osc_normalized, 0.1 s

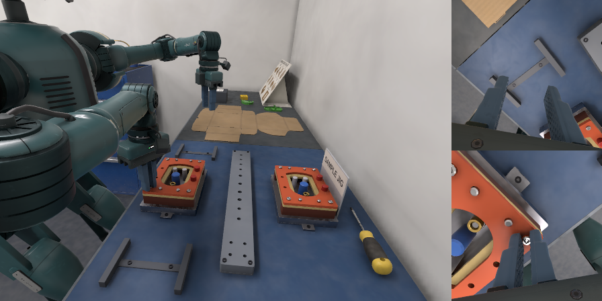R 311 -79 871, 0 0 -100, -51 -86 0, 9. L 407 284 977, 0 0 -100, 60 -80 0, 42. Base. Camera 519 -551 1202, -5 90 -43, 100 7 4

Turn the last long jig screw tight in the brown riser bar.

[0.000, 0.000, 0.000, 0.000, 0.000, -0.326, 1.00, 0.000, 0.000, 0.000, 0.000, 0.000, 0.000, 0.24, 0.000, 0.000, 0.000]
